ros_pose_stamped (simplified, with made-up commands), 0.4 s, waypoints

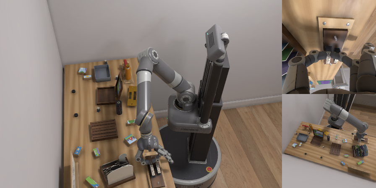R 258 509 49, -17 32 -93, -96 -27 8, 7, tips 0 -18 158, 30 112 168, 0 13 161, -30 110 168. Base. Camera 254 1374 1433, 5 -71 -71, -100 -8 1
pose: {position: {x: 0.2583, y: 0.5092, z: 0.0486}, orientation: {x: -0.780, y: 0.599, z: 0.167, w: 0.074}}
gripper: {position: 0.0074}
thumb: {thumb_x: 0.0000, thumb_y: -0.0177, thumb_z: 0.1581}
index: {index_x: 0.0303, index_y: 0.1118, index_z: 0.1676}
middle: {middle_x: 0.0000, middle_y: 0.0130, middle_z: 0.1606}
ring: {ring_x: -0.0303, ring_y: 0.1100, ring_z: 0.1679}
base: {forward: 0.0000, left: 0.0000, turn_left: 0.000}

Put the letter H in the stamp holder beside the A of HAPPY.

pose: {position: {x: 0.2582, y: 0.5092, z: 0.0485}, orientation: {x: -0.780, y: 0.599, z: 0.167, w: 0.074}}
gripper: {position: 0.0141}
thumb: {thumb_x: 0.0000, thumb_y: -0.0217, thumb_z: 0.1582}
index: {index_x: 0.0303, index_y: 0.1128, index_z: 0.1676}
middle: {middle_x: 0.0000, middle_y: 0.0172, middle_z: 0.1608}
ring: {ring_x: -0.0303, ring_y: 0.1097, ring_z: 0.1682}
